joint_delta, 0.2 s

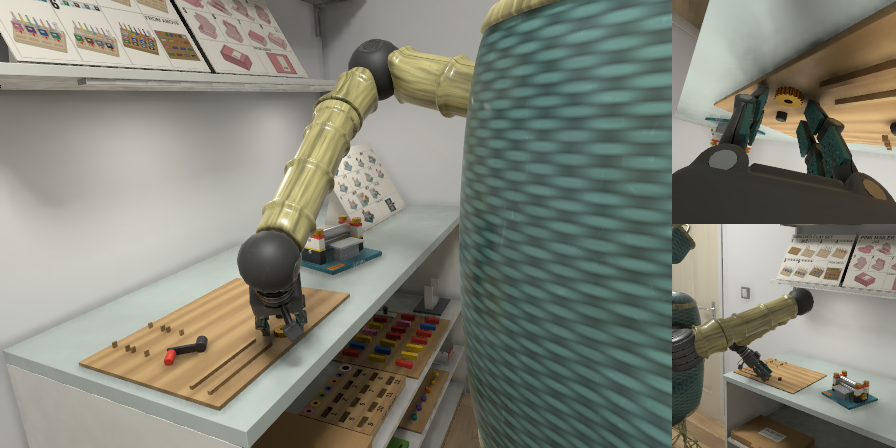R joints 108 0 60 121 -110 -96 -25, 561 96 38, 59 -39 -71, 54 84 0, 48. Torso joints 621. Base. Camera -102 480 395, 76 -60 -24, -63 -77 -7

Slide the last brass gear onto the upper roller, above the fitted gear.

R499499498498499502499499 B500500500
